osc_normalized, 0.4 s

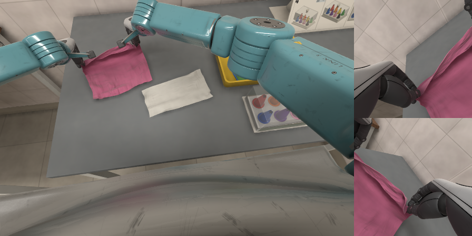R 644 63 80, 11 4 -99, 93 35 12, 0, tips 16 54 122, 21 67 124, 4 61 124. L 598 269 64, 12 3 -99, -96 -25 -12, 0, tips 19 -48 121, 16 -60 126, 4 -42 121. Base. Head -9 66. Camera 118 -9 548, 40 -6 -91, -15 -99 0

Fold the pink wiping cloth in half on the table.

[-0.141, -0.039, -0.026, -0.022, 0.056, 0.000, 1.00, 0.000, 0.000, 0.000, 0.000, 0.000, 0.000, 0.000, 0.000, 0.000, -0.111, -0.029, -0.005, -0.014, 0.067, 0.004, 1.00, 0.000, 0.000, 0.000, 0.000, 0.000, 0.000, 0.000, 0.000, 0.000, 0.000, 0.000, 0.000, 0.000, 0.000]
